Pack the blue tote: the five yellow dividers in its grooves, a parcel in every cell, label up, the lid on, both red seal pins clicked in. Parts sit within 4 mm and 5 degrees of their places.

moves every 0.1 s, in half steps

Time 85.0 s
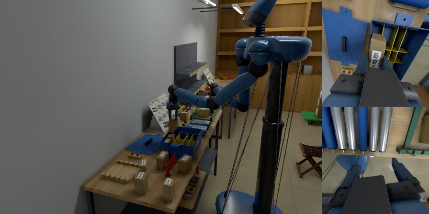C517 R610674766495600506511495599094e662644706 L519660680500600500593500463041e586616639

B493471510
B494477508
B497484506
B499492503
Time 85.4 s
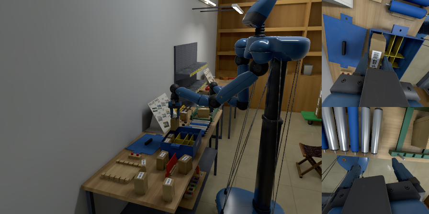C517 R611674775495600505509495599094e664644716 L522660686500600499594500465041e590616648

hold
hold
hold
hold
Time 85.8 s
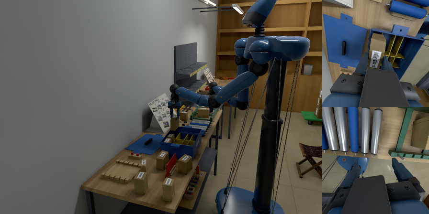C517 R610674774495600506509495599094e664644716 L522660686500600500594500465041e590616648

hold
hold
hold
hold
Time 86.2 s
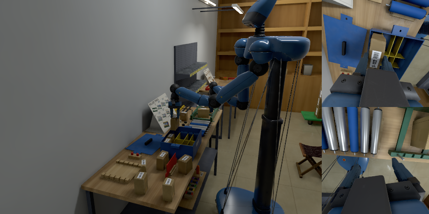C517 R611674775495600506509495599094e664644716 L522660686500600500594500465041e591616648

hold
L499498493
L499504493
L500534497
